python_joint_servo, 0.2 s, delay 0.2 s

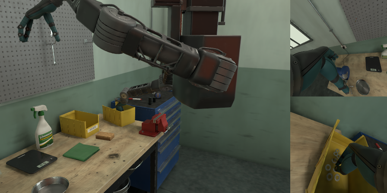R joints -21 53 22 64 38 -48 42, 299 -795 48, -5 10 -99, 39 -91 -11, 0, tips 15 37 124, 17 49 125, 6 45 63, -10 43 55. L joints 110 5 -70 63 66 -98 53, 608 -30 659, 0 0 -100, -100 0 0, 96, tips 15 12 123, 21 -106 124, 4 -106 125, -13 -107 122. Torso joints 586. Base. Camera 355 887 670, -15 -95 -26, -99 15 0
right.servo_j([-0.373, 0.917, 0.387, 1.123, 0.669, -0.836, 0.739])
right.gripper.move(0.000)
right.move_thumb(0.015, 0.037, 0.124)
right.move_index(0.017, 0.049, 0.125)
right.move_middle(0.006, 0.045, 0.063)
right.move_ring(-0.010, 0.043, 0.055)
left.servo_j([1.927, 0.086, -1.214, 1.094, 1.158, -1.718, 0.925])
left.gripper.move(0.096)
left.move_thumb(0.015, 0.012, 0.123)
left.move_index(0.021, -0.106, 0.124)
left.move_middle(0.004, -0.106, 0.125)
left.move_ring(-0.013, -0.107, 0.122)
torso.move(0.586)
base.move(0.000, 0.000, 0.000)

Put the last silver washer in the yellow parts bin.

right.servo_j([-0.329, 0.910, 0.354, 1.073, 0.662, -0.809, 0.725])
right.move_thumb(0.017, 0.048, 0.121)
right.move_index(0.019, 0.039, 0.121)
right.move_ring(-0.010, 0.043, 0.056)
